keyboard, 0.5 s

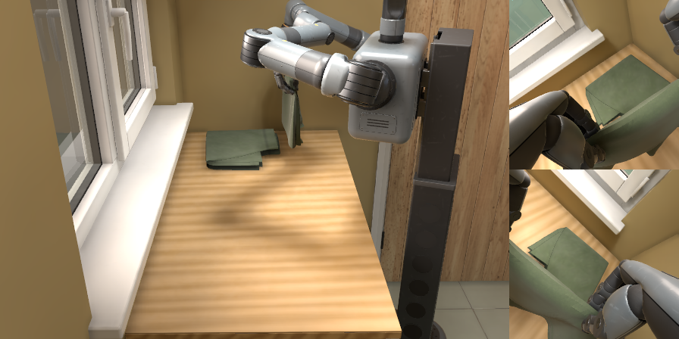R 101 593 1981, 30 95 5, -95 30 -6, 3, tips 16 31 124, 24 50 125, 6 51 125, -13 50 121. L 113 598 1800, 29 95 8, 95 -29 6, 3, tips 15 -33 124, 24 -53 124, 6 -52 126, -13 -49 121. Base. Camera 880, -1 45 89, 100 2 0

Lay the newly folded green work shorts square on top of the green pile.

R> a1 f1 w19 i1 x3 L> a1 f2 w19 q1 x3
